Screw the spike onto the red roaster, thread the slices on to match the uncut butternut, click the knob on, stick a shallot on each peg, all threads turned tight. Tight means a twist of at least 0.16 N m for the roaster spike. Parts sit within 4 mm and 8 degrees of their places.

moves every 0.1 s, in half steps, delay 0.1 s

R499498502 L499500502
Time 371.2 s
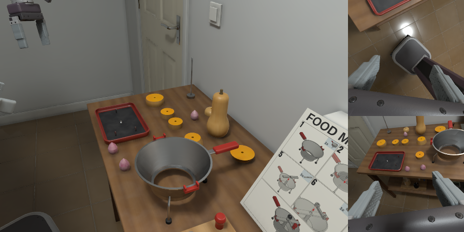C531 R409567383563555554563504422094e372467345 L385566476513597478474482405094e336457472

B502498498
B508492493
B516484486
B524476480
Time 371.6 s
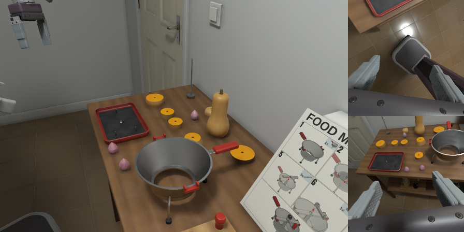C531 R411567382564555554562504422094e374467345 L387566475513597478472482406094e338458471

B531468474
B537462468
B542457463
B545453460
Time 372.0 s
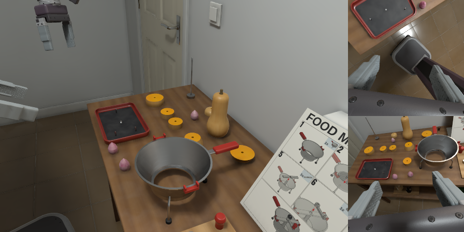C531 R428567374568555548555504417094e386467340 L412566468511597477465482408094e360458469

B547450459
B547450458
B547451459
B545453460
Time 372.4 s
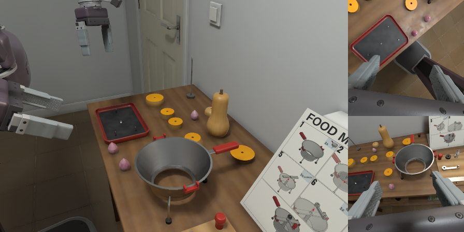C531 R451567358573555540545504411094e405467331 L447566454507597476454482413094e394458462

B542456463
B537461467
B531468473
B525475479
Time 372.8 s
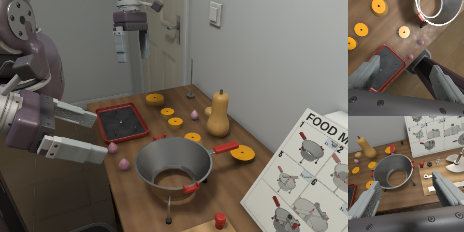C531 R470567343577555532536505407094e421467320 L476566439505597475445482418094e425458451

B517483485
B509491492
hold
hold
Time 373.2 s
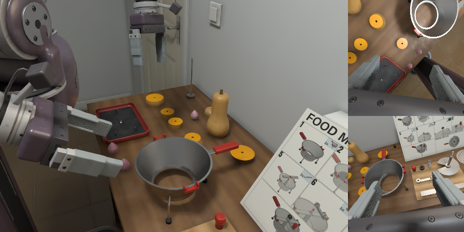C531 R476567337578555529532504405094e427467315 L485566433504597475442482420094e437457446

hold
hold
hold
hold
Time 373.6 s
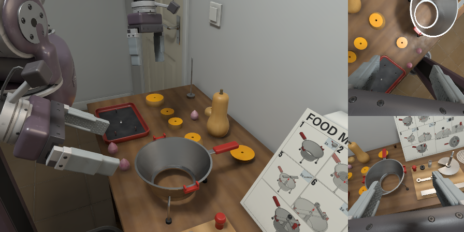C531 R475567338578555529532504405094e427467315 L484566433504597475442482420094e437458446

hold
hold
R497500503 L497500503
R499510502e500510500 L499510502e500510500
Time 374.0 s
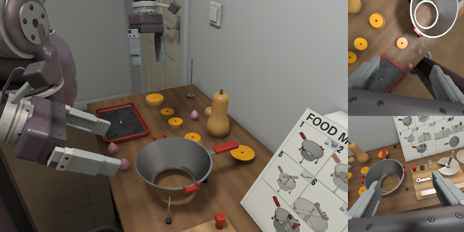C531 R475567337578555529532504405094e428467315 L484566433504597475442482420094e438458446

R500526500e500526500 L500526500e500528500
R500542500e501542498 L500542500e500542500
R499550502e499552494 L499552502e504548501
R499550502e499552494 L499552502e504548501
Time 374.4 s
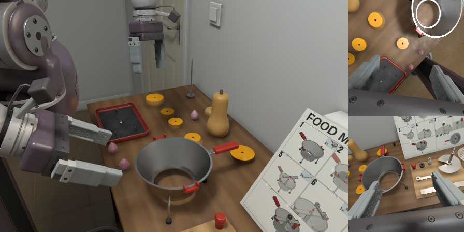C531 R475574337578555529532504405094e427472314 L484573433504597475442482420094e438463446

R499548502e500550497 L500548503e503548500
R499544502e502546501 L500544503e500546500
R499534502e502534510 L499534502e493540499
R500518500e504518511 L499518502e493526499
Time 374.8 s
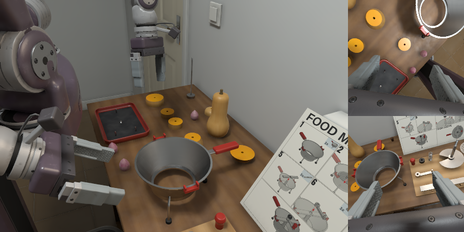C531 R475584338578555529532504405094e427483314 L484583433504597475442482420094e439473446

hold
hold
hold
hold
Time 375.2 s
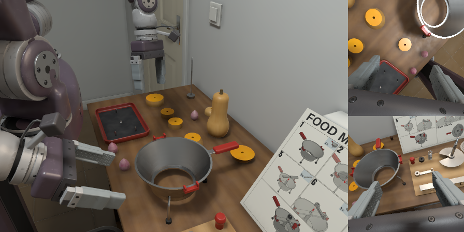C531 R475585337578555529532504405094e428485315 L484584433504597475442482420094e437476446

L504502514501496498500
L510504532503492497500
L520504558502484494500
L529506578504478493500
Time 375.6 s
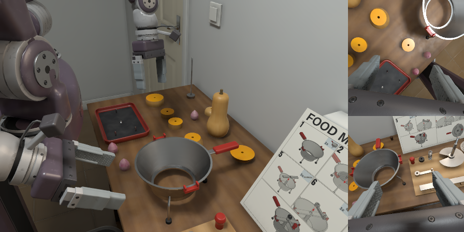C531 R475585337578555529532504405094e428485315 L486585437506597476445483418094e438476447

L533508595504474493500
L537510603505472491500
L539508607506472489500
L539508607506470489460
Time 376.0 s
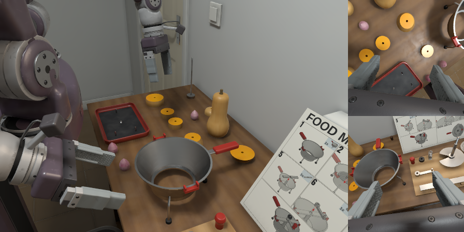C531 R475585337578555529532504405094e428485315 L493586457516597480461488409094e440478455

L537508606506470489460
L536508607506470489460
L537508609506470489486
L539508607506470489500
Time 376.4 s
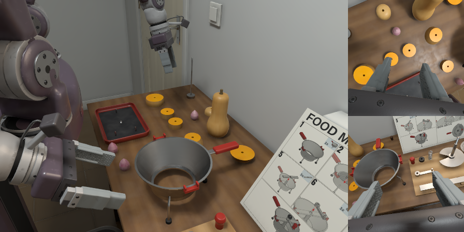C531 R475585337578555529532504405094e428485315 L501588478526596488480493402050e443482464

L539508607506470489500
L536508607506470489500
L536508607506472489500
L536506605506472489500
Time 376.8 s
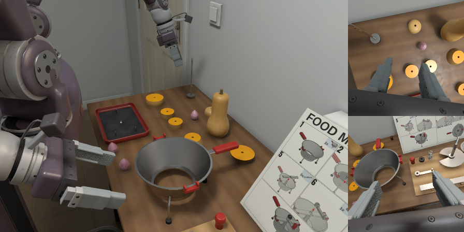C531 R475585338578555529532504405094e428485315 L509590500534594497501496400050e446488474

L535506599506472489500
L531506591506474489500
L522504567505480494500
L514502546504488495500
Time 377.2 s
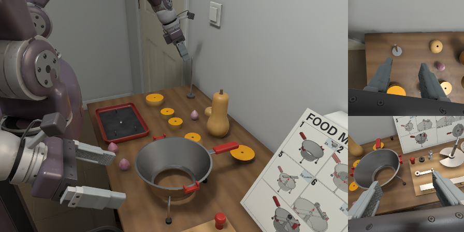C531 R475585338578555529532504405094e428485315 L516592520540591507519499402050e450496482

L508498522503494497500
hold
hold
hold
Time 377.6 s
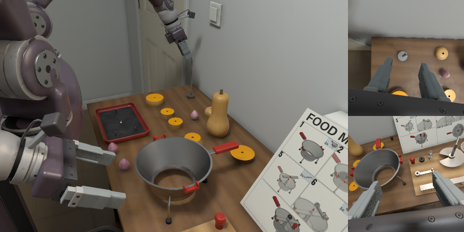C531 R475585338578555529532504405094e428485315 L518592524541591509523500403050e451498485

hold
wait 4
L500510503
L503524505
L509538508
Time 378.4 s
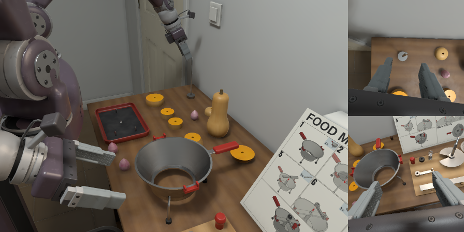C531 R475585338578555529532504405094e428485315 L518592524541591509523500403050e451499485

L515542507
L517538504
L515530504501498498500
L507516501
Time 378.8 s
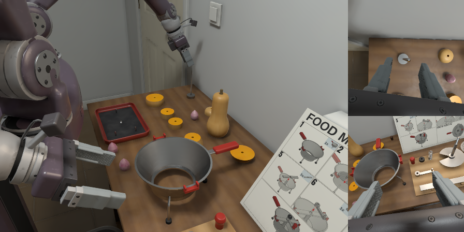C531 R475585338578555529532504405094e428485315 L520600526541591509523500403050e455506487

hold
hold
L497498500500500500460
L497498500500500500460
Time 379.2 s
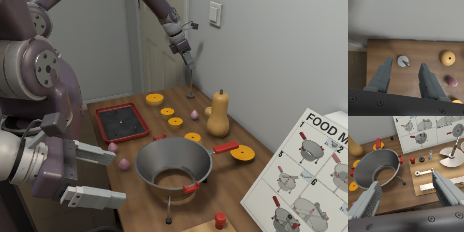C531 R476585338578555529532504405094e428485315 L522603526541591510524500403050e455508487

L499498502500500500468
hold
hold
L498498499
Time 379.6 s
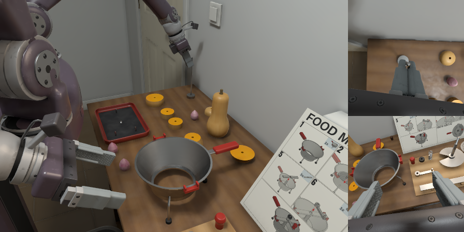C531 R475585338578555529532504405094e428485315 L522603526541591510524500403005e455508487

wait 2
L495486496
L488472490500502500500
L469458477501504498500
L448454462500508500500
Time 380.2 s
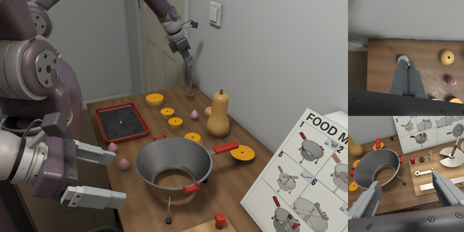C531 R476585338578555529532504405094e428485315 L521601525541591510523500403005e454505486

L427456450500512500500
L415464443499516502500
R497498500 L408474442499516502500
L405480445499516502500
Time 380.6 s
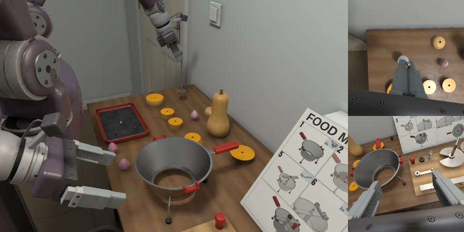C531 R475585338578555529532504405094e428485315 L508592516542590507515501401005e445492480

L403484448499518502500
L403488448499518502500
L401492447499518502500
L400496449499516502500
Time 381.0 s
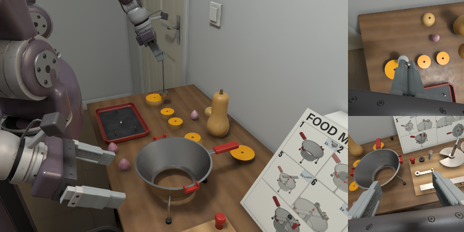C531 R475585338578555529532504405094e428485315 L488589505543590502503500400005e431484473

L401500447499516502500e440482466
L404504447499518502500e449480474
L405508445499518502500
L405514445499516502500
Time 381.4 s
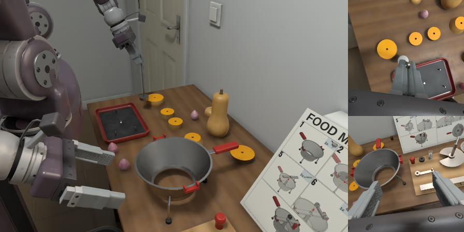C531 R475585338578555529532504405094e428485315 L468589494543590497491500400005e418480466

L412520446499516502500
L423520452499516502500
L443518466499512502500
L462516477499508502500
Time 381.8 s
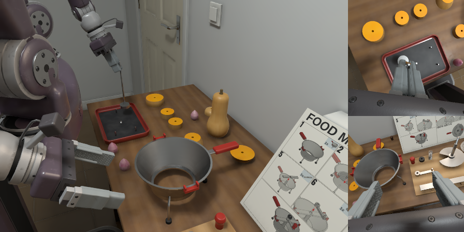C531 R475585338578555529532504405094e427485315 L450592483542590492480500402005e410478462

L482508488
hold
hold
hold
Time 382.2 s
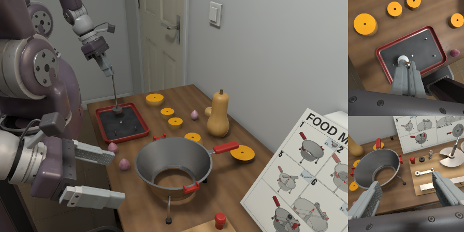C531 R475585338578555529532504405094e427485315 L445594480541591490477500403005e410478463

hold
L500500503
hold
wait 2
L507502488
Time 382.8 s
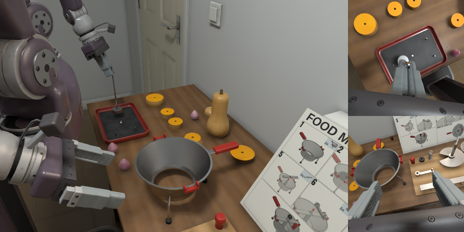C531 R475585338578555529532504405094e427485315 L445594480541591490477500403005e410478463

L513504472
L517504457
L518506453
L516514464e520506501
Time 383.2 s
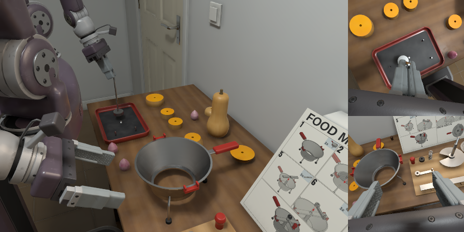C531 R475585338578555529532504405094e427485315 L447595475541591491477500403005e411478462

L508520481e518514510
L502520494e514516514
L500516500e511512512
L500514500e511512512
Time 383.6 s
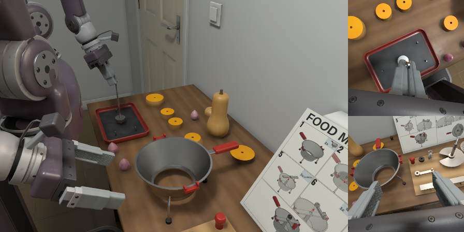C531 R475585337578555529532504405094e428485315 L449599470542590490477500403005e415480463

L500512500
L500506500
hold
L500506500
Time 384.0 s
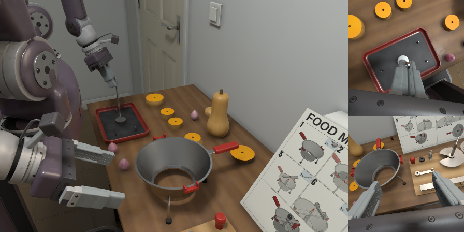C531 R475585338578555529532504405094e428485315 L449601470542590490477500403005e416481465

hold
hold
L500504500
L500504500500500503531
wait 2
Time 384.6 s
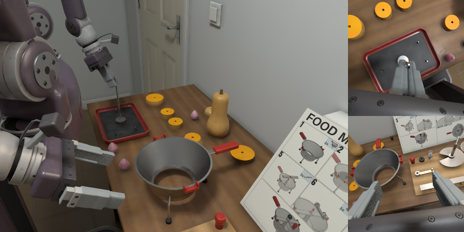C531 R475585338578555529532504405094e428485315 L449601470542590490477500403005e416481465

hold
L500498500502500501500e504496501
Re501500498 L503498500504500511500e520490501
L504500501505500522500
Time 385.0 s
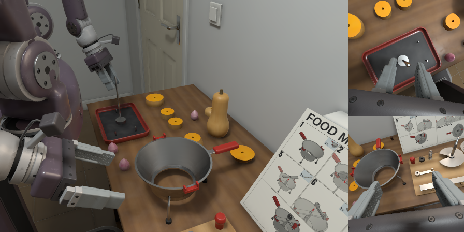C531 R475585338578555529532504405094e428485315 L449601470541591490477500403036e417481465

L506502499506500528500
L504502498506500531500
L503500500507500532500
L504500501507500529500
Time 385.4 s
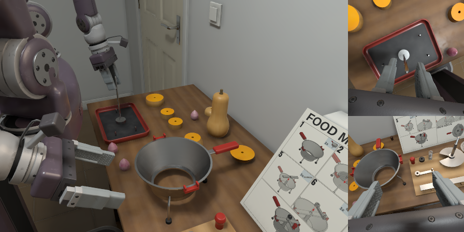C531 R475585338578555529532504405094e428485315 L450601470524597494477500403036e425478464

L506500499507500526500
L504500501507500524500
L504500501504500517500
hold
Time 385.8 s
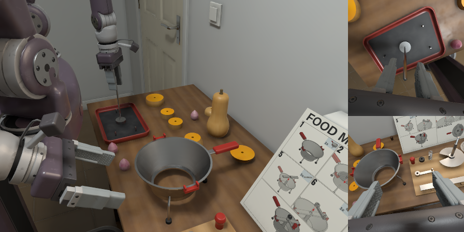C531 R475585338578555529532504405094e428485315 L451602470503600499477500403036e440476466

L502500501502500501500
hold
hold
hold
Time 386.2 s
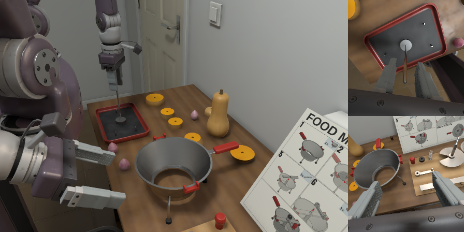C531 R475585338578555529532504405094e428485315 L451602470500600500477500403036e443476466

L500498503500500500482
L500500503500500500464
hold
hold
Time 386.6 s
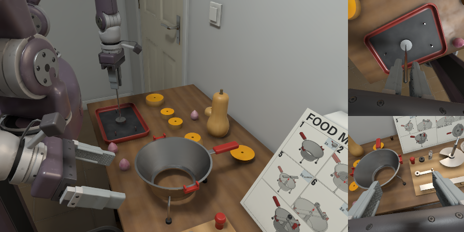C531 R475585338578555529532504405094e428485315 L451602470500600501477501403006e443476466

hold
hold
hold
L500500500500546500500
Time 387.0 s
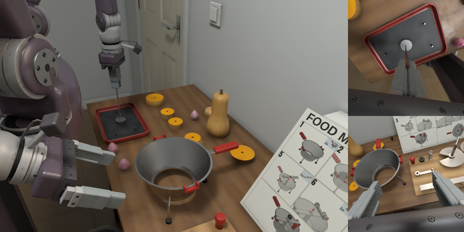C531 R475585338578555529532504405094e428485315 L451602470500600500477500403006e443476466

L502500501500592500500
L502500501500612500500
L502500501500614500500
L502500501500614500500
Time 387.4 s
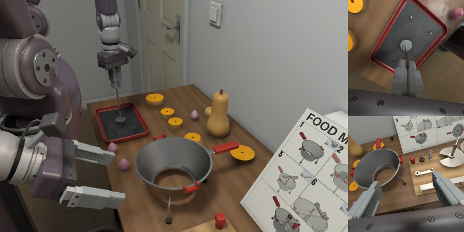C531 R475585338578555529532504405094e428485315 L451602470500600500425500434006e443476466

L502500501500614500500
L502500501500612500500
L503500503499612502500
L503500503499612502500
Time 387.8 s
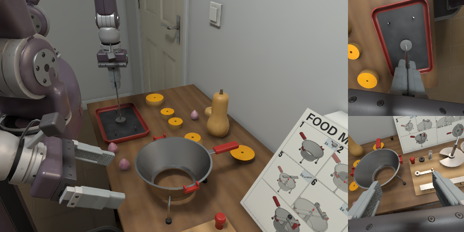C531 R475585338578555529532504405094e428485315 L451602470500600500401500510006e443476466

L503500503500612500500
L502500501500612500500
L502500501500612500500
L503500500500612500500
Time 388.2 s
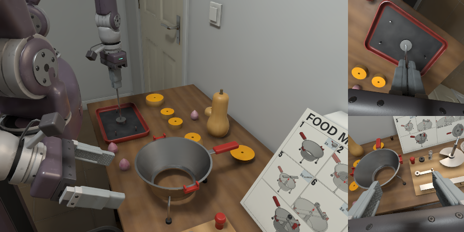C531 R475585338578555529532504405094e428485315 L451602470500600500432500573006e443476466

L503500500502612501500
L503500500500614500500
L503500500500612500500
L503500497501612498500
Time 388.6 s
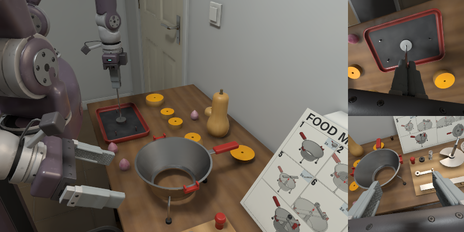C531 R475585338578555529532504405094e428485315 L451602470500600500517500598006e443476466

L504500498500612500500e492502494
L504500498500612500500
Re499500494 L503500497501612498500
L504500498500612500500
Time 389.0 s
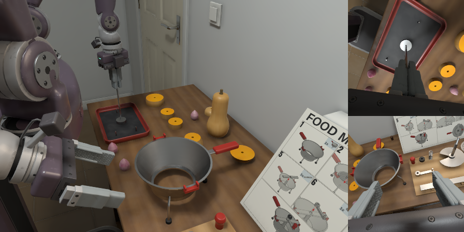C531 R475585338578555529532504405094e428485316 L451602470500600500578500563006e442476466

L503500497500612500500
L503500497500614500500e497500495
L503500497500614500500e495502493
L503500497500612500500
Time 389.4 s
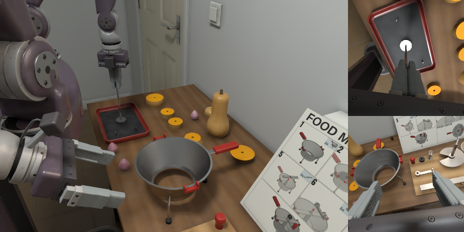C531 R475585338578555529532504405094e428485315 L451602470500600500597501476006e443476466

L501500498500606500500
L501500498500580500500
L501500498500550500500
L503500500500534500500
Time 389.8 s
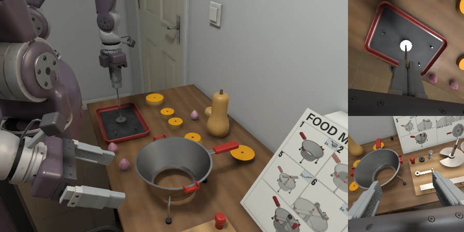C531 R475585338578555529532504405094e428485316 L451602470500600500561501421006e443476466

L501500498500530500500
L503500497500530500500
L503500497500530500500
L503500497500534500500
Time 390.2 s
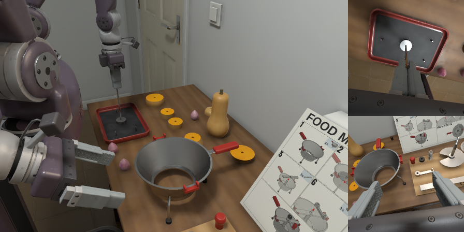C531 R475585338578555529532504405094e428485315 L451602471500600501541501409006e443476466

L503500497500560500500
L503500497498590499500
L501500496498606499500
L501500496498606499513
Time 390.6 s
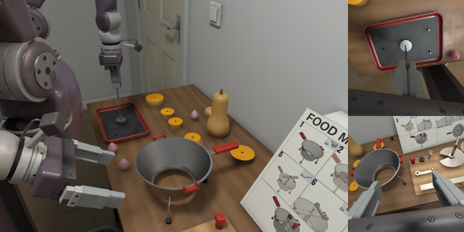C531 R475585338578555529532504405094e428485316 L451602471500600501491501400006e443476466

L501500496500572500500
hold
L500500500500504500500
L499500502498494499500
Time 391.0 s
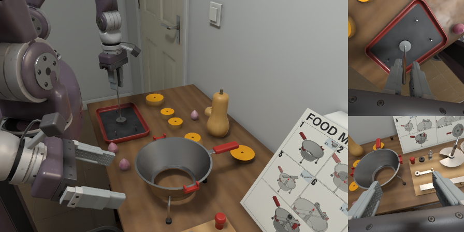C531 R475585337578555529532504405094e428485316 L451602470500600501451501413019e443476466

L499500502498458499500
L500498500500416500500
L500498500500392500500
L500500500500386500500
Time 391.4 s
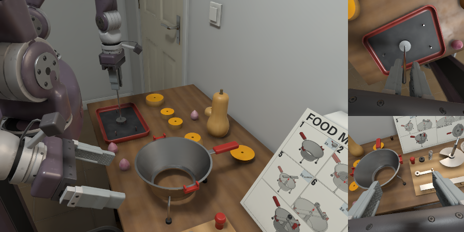C531 R475585338578555529532504405094e428485316 L451602470500600500489500401019e443476466

L500500503500386500500
L500500503500386500500
L499498502500388500500
L499498502500388500500
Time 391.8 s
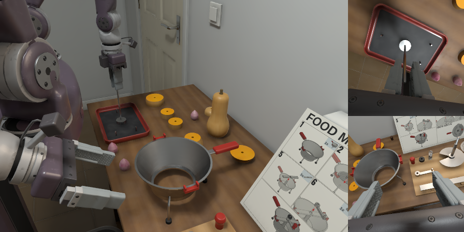C531 R475585338578555529532504405094e428485316 L451602470500600500566500425019e443476466

L500498500500388500500
L502500501500388500500
L500500503500388500500
L499500502498388499500
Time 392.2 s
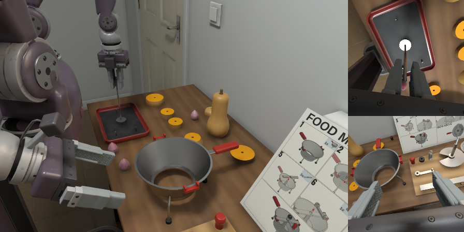C531 R475585338578555529532504405094e428485316 L451602470500600501600500496019e443476466

L499498502498388499500
L499498502500388500500
L500500500499388502500
L500500500500388500500
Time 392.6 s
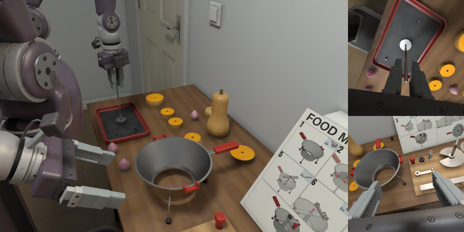C531 R475585338578555529532504405094e428485316 L451602470500600500571500571019e442476466

L500500500500388500500
L500500500500388500500
L500500500498388499500
L499498502498388499500e493500499
